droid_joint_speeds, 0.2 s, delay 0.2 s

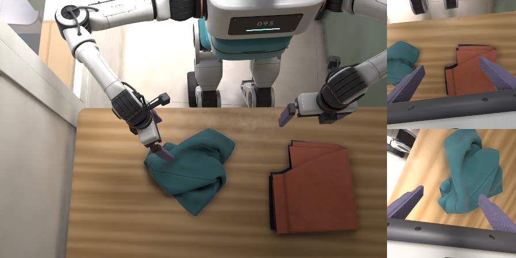R joints 124 75 -114 110 -71 81 -73, 426 -320 143, 13 26 -96, 95 25 19, 128. L joints 128 24 -100 87 -56 98 -117, 432 92 282, 0 0 -100, 0 100 0, 128. Torso joints 267. Base. Camera 673 -240 1193, -25 2 -97, 6 100 0

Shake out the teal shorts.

[0.52, -0.22, -0.54, -0.01, -0.03, -0.02, 0.22, 0.00, 0.01, -0.01, 0.01, -0.02, 0.01, 0.02, -0.01, 0.00, -0.007, 0.000, 0.000, 0.00]
